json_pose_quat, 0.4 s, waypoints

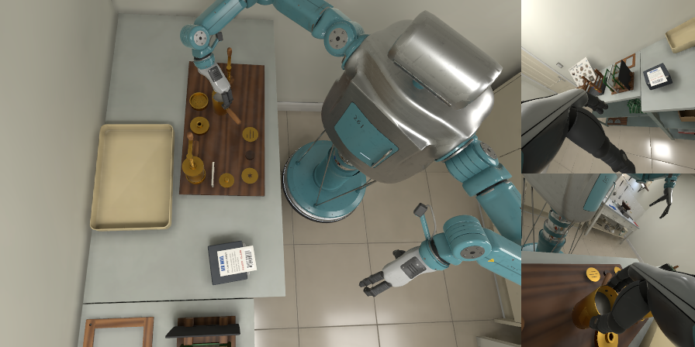R 380 -425 134, 0 0 -100, 8 100 0, 51, tips 16 13 125, 21 79 125, 3 79 125. L 441 279 337, 0 0 -100, -100 0 0, 96, tips 15 12 123, 21 -106 124, 4 -106 125. Base. Camera 725 49 1142, -25 -17 -95, -76 65 9
{"right": {"position": [0.380, -0.425, 0.134], "rotation": [0.001, 0.041, 0.999, 0.002], "gripper": 0.051, "thumb": [0.016, 0.013, 0.125], "index": [0.021, 0.079, 0.125], "middle": [0.003, 0.079, 0.125]}, "left": {"position": [0.441, 0.279, 0.337], "rotation": [0.000, 0.707, -0.707, 0.000], "gripper": 0.096, "thumb": [0.015, 0.012, 0.123], "index": [0.021, -0.106, 0.124], "middle": [0.004, -0.106, 0.125]}, "base": [0.000, 0.000, 0.000]}

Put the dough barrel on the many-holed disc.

{"right": {"position": [0.402, -0.472, 0.135], "rotation": [0.001, -0.108, 0.994, -0.001], "gripper": 0.037, "thumb": [0.017, 0.049, 0.116], "index": [0.020, 0.056, 0.120], "middle": [0.004, 0.065, 0.121]}}
